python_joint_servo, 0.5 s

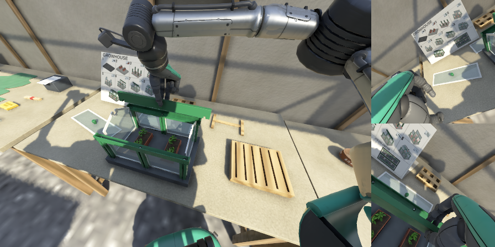R joints 124 25 -102 99 86 -93 102, 502 -40 256, -13 7 -99, 85 -51 -15, 8, tips 15 34 124, 24 56 126, 7 57 126, -10 42 56, -22 42 51. L joints 66 69 -21 87 82 -91 -11, 520 440 318, 0 0 -100, -94 34 0, 19, tips 15 -23 124, 15 -70 125, 7 -44 74, -10 -40 66, -21 -39 59. Torso joints 239. Base. Head -14 37. Camera 141 -22 495, 69 -20 -69, -25 -97 3
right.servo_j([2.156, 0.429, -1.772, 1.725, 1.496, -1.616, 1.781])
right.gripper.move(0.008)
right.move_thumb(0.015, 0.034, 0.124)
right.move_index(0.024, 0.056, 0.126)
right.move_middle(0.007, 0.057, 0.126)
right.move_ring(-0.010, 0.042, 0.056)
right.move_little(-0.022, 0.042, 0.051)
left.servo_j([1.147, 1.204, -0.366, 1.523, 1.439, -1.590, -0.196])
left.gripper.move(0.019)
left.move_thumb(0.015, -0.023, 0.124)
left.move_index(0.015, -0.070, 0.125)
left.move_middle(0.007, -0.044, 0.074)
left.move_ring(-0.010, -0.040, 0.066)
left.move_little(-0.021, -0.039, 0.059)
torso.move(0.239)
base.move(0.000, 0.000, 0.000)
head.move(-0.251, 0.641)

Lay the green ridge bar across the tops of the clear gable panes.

right.servo_j([2.141, 0.308, -1.756, 1.702, 1.526, -1.613, 1.872])
right.gripper.move(0.000)
right.move_thumb(0.016, 0.044, 0.121)
right.move_index(0.023, 0.049, 0.124)
right.move_middle(0.006, 0.052, 0.123)
right.move_ring(-0.011, 0.042, 0.056)
left.servo_j([1.147, 1.204, -0.366, 1.524, 1.440, -1.591, -0.195])
left.move_little(-0.020, -0.039, 0.059)
